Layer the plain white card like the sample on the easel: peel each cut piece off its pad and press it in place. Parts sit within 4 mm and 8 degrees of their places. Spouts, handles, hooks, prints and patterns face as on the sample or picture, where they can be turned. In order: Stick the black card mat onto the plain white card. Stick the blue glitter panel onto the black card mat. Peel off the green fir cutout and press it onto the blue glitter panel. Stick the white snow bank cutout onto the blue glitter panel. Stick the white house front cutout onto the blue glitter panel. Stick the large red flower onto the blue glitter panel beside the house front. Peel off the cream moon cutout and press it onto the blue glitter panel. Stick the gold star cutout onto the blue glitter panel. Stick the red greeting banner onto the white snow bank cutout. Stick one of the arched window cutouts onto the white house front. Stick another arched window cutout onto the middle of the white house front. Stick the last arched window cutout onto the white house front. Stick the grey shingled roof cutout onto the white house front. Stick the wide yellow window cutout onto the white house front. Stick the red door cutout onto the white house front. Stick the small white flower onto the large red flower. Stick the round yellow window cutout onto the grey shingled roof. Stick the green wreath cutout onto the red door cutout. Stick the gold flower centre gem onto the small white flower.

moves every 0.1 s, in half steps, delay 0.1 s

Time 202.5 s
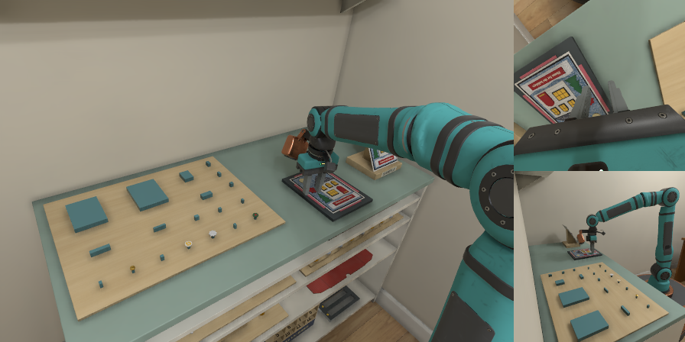C533 R556649449501600500407501463032

R380498422499526502500
R379498421499526502500
R379498422499524502500
R380496421500524500500
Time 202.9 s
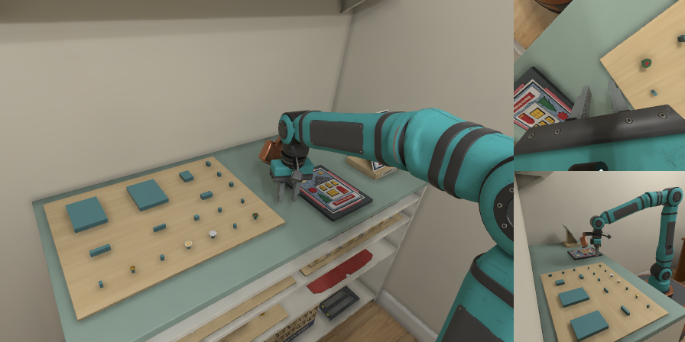C533 R534649435500600500402500478032

R380496422500524500500
R380498422500526502500
R378500423500526502500
R378502422500526502500
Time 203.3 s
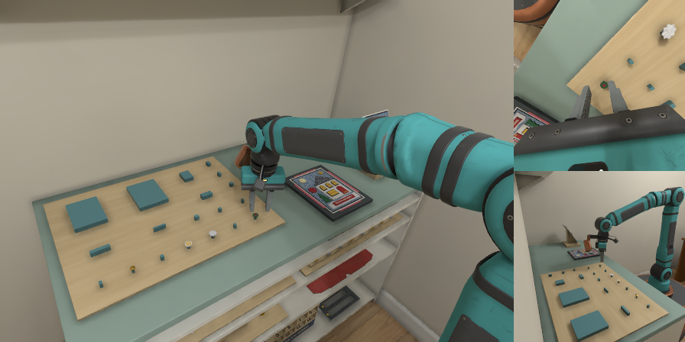C533 R514649422501600500400501492032

R380504423500524502500
R391506430500524502500
R406506437500524502500
R429506454500520502500
